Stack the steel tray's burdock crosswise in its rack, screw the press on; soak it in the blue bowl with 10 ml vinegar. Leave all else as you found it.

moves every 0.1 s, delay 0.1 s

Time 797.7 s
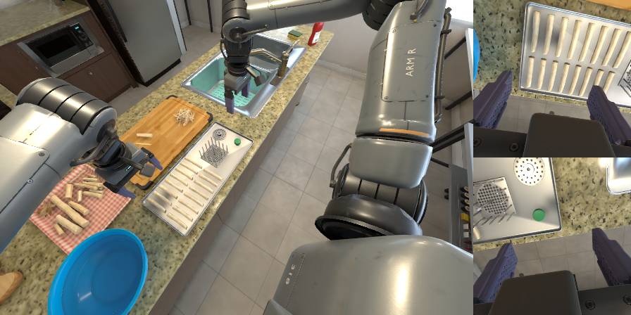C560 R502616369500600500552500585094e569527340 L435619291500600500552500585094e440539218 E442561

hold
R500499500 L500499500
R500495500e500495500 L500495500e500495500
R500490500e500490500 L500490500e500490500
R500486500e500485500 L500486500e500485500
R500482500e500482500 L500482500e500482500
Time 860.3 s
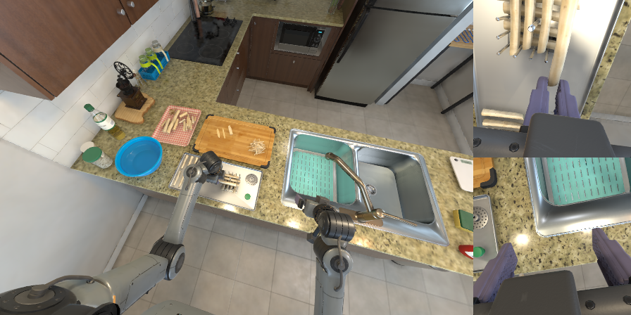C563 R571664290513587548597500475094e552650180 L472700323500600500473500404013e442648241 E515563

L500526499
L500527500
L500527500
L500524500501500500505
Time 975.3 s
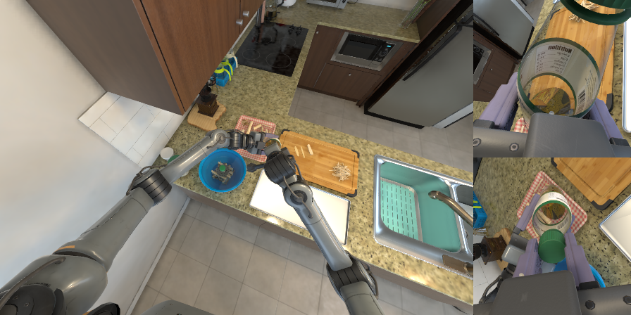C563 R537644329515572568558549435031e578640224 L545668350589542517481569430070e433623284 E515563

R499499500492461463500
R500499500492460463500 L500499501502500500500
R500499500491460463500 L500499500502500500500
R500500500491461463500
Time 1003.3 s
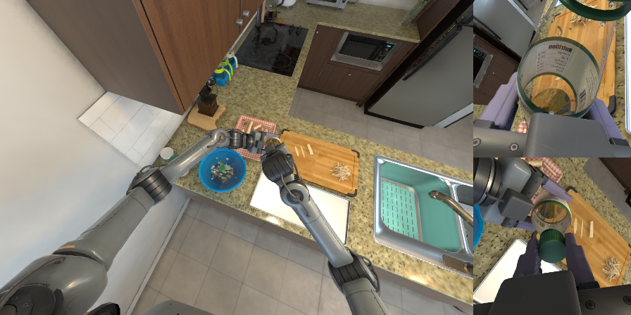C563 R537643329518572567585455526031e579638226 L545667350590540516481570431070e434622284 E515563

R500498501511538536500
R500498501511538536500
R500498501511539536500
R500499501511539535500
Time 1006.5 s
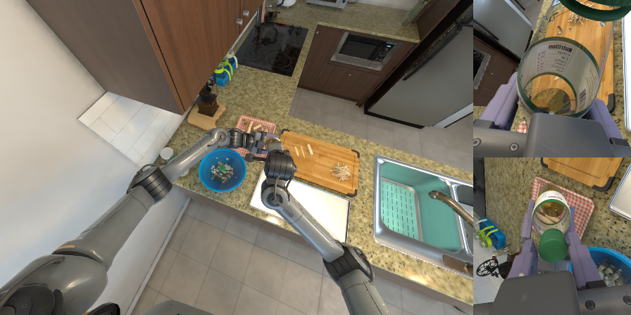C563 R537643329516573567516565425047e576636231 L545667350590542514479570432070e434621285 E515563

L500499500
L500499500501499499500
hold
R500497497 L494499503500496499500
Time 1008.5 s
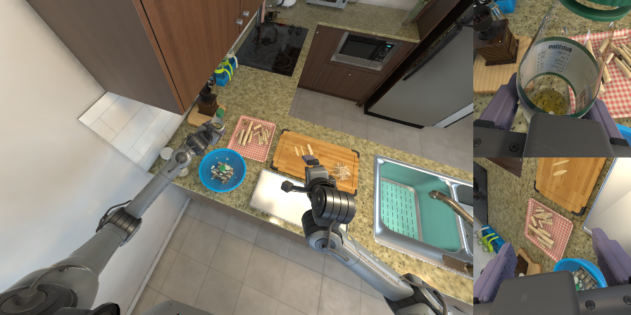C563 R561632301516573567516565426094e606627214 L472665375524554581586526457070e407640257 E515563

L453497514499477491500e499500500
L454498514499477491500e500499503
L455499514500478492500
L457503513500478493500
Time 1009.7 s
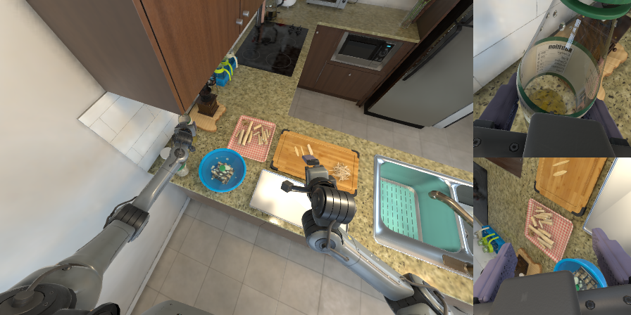C563 R561632301516573567516565426094e606627214 L431683391482555582598501521070e414640261 E515563

L500515502
L501503501
hold
hold
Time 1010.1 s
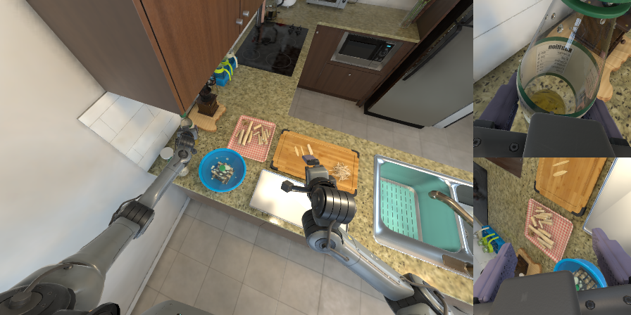C563 R561632301516573567516565426094e606627214 L431690392482555582598501521070e417639263 E515563

hold
hold
hold
L500500500
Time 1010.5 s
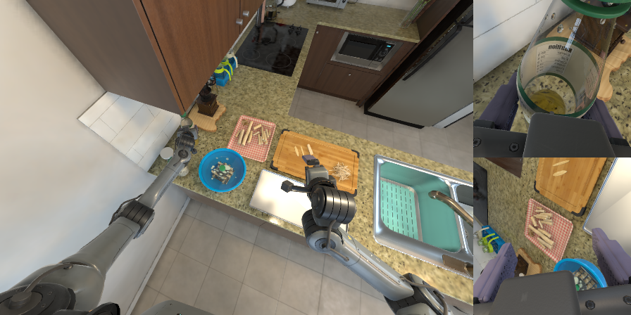C563 R561632301516573567516565426094e606627214 L431690392482555582598501521070e417639263 E515563

L500502500
L500503500
L500502500
L500502500
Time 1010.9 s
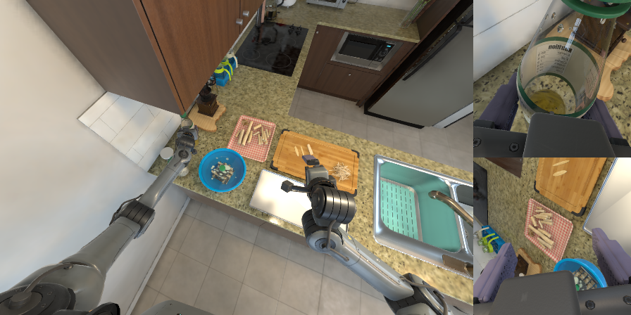C563 R561632301516573567516565426094e606627214 L431692392482555582598501521070e418639263 E515563

L500503499
L500503499
L500504500
L500504501
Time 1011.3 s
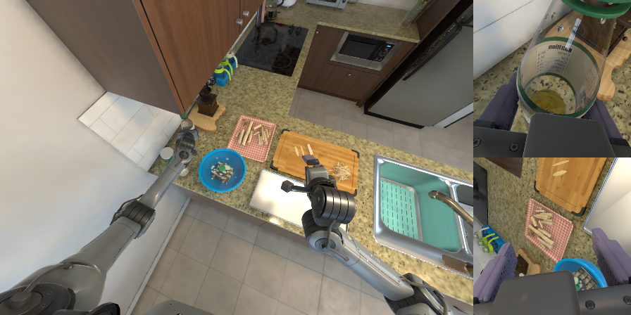C563 R561632301516573567516565426094e606627214 L431693391482555582598501521070e418639263 E515563

L500505500
L500499499
hold
hold
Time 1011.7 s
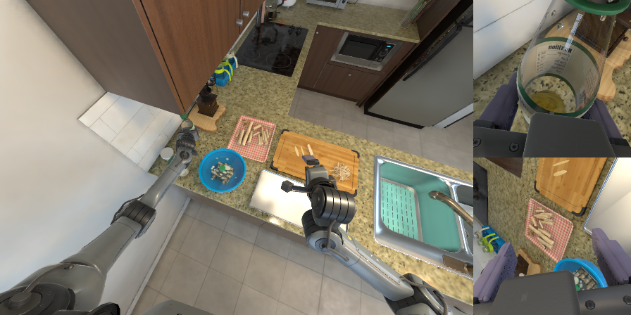C563 R561632301516573567516565426094e606627214 L431693392482554582598501521070e418640263 E515563

hold
hold
hold
L500499500501500500510
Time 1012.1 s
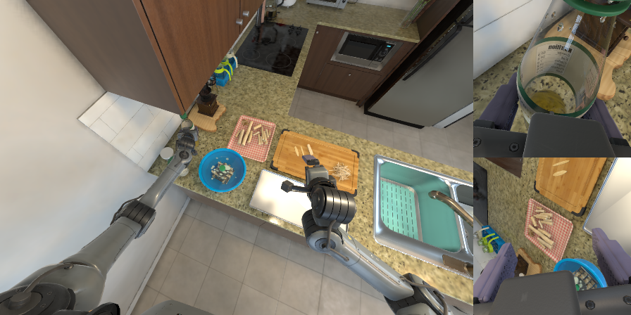C563 R561632301516573567516565426094e606627214 L431693392482555582598501521070e418639263 E515563

L500500500501500500508
hold
hold
hold
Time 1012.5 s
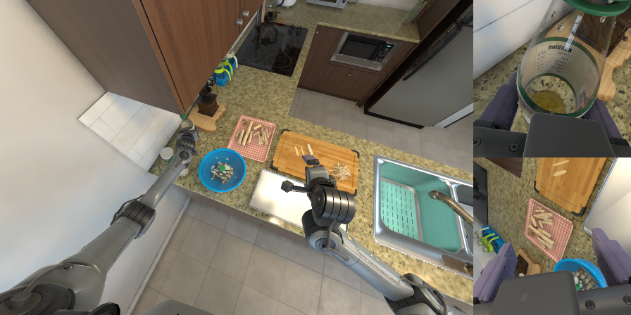C563 R561632301516573567516565426094e606627214 L431693392482554582598501521070e418640263 E515563

hold
hold
hold
L500500500500500500516
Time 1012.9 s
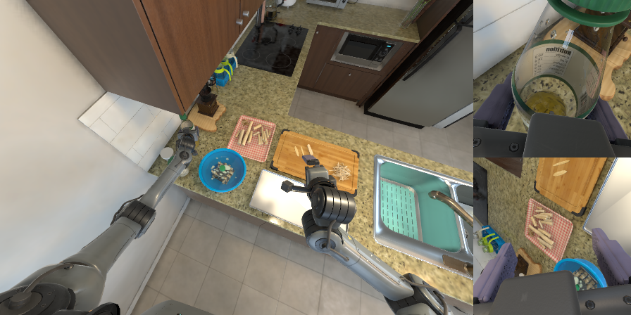C563 R561632301516573567516565426094e606627214 L431693392482554582598501521078e418640263 E515563

L501500498
L502500494
L503500488
L504498482
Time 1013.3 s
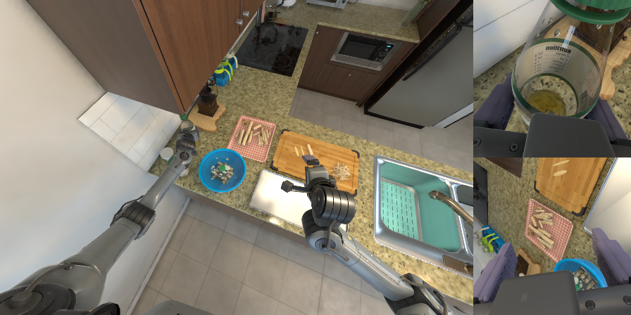C563 R561632301516573567516565426094e606627214 L431693390482554582598501521081e418640262 E515563

L505496475
L506493470
L508491465
L509488463
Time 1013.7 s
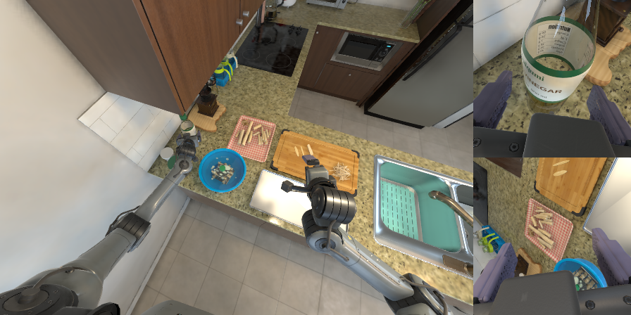C563 R561632301516573567516565426094e606627214 L433691380482554582598501521094e413644252 E515563

L509486463
L509483463e483502478
L507487472
L502495488
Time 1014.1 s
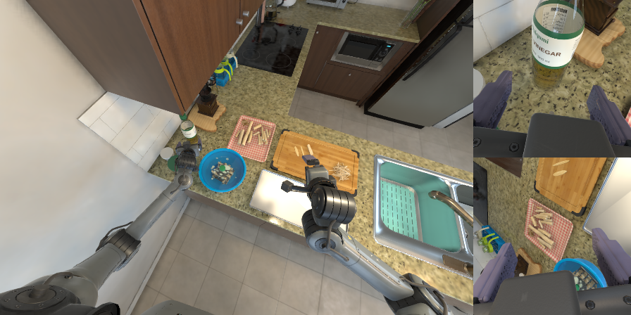C563 R561632301516573567516565426094e606627214 L438685363482554582598501521094e406646240 E515563

hold
hold
hold
hold
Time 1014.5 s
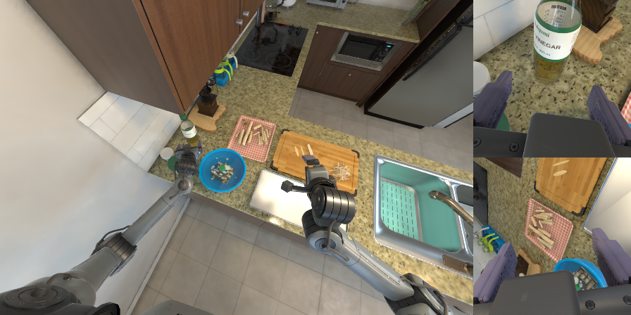C563 R561632301516573567516565426094e606627214 L438684360482554582598501521094e405646239 E515563

hold
hold
hold
hold
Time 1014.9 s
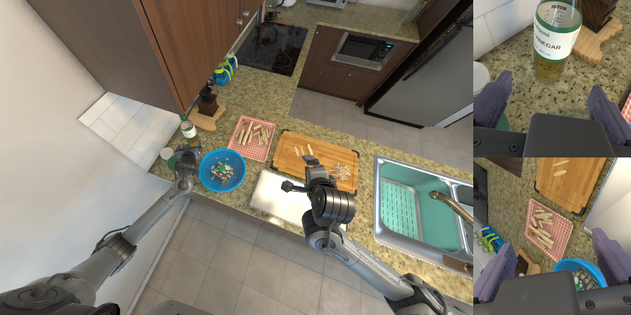C563 R561632301516573567516565426094e606627214 L438684360482554582598501521094e405646239 E515563

hold
hold
hold
hold
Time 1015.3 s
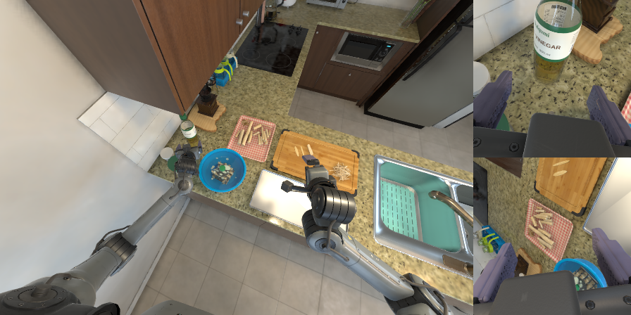C563 R561632301516573567516565426094e606627214 L438684360482554582598501521094e405646239 E515563

hold
hold
hold
hold
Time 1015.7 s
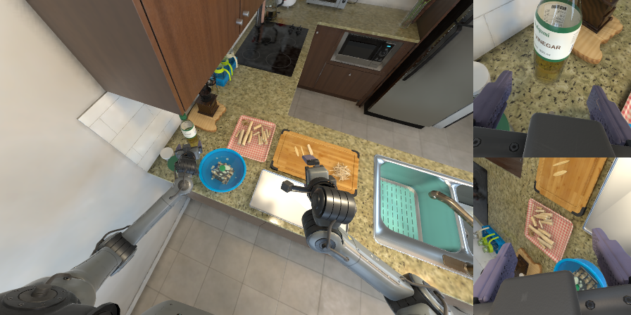C563 R561632301516573567516565426094e606627214 L438684360482554582598501521094e405646239 E515563

hold
hold
hold
hold
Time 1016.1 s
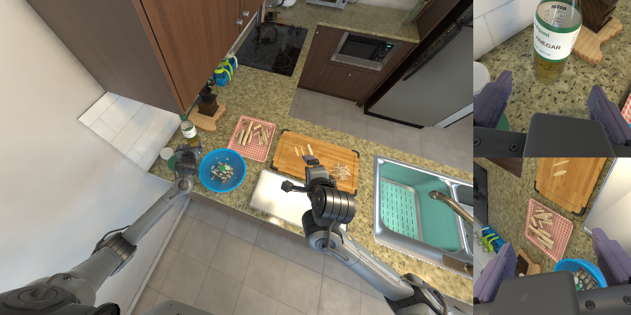C563 R561632301516573567516565426094e606627214 L438684360482554582598501521094e405646239 E515563

done
